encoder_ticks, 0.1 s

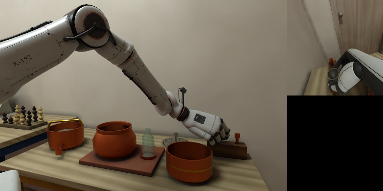R joints -10 51 79 105 -44 7, 911 16 96, 72 11 -68, 16 -99 0, 30, tips 21 30 177, 22 102 178, 9 61 103, -14 58 92, -30 56 83. Torso joints 413. Camera 204 -403 371, 58 80 -12, 81 -59 -2
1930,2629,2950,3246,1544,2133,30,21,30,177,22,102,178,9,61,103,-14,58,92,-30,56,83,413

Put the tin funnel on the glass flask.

1929,2621,2951,3253,1543,2124,14,22,47,173,23,89,175,9,61,98,-14,57,88,-29,57,79,413
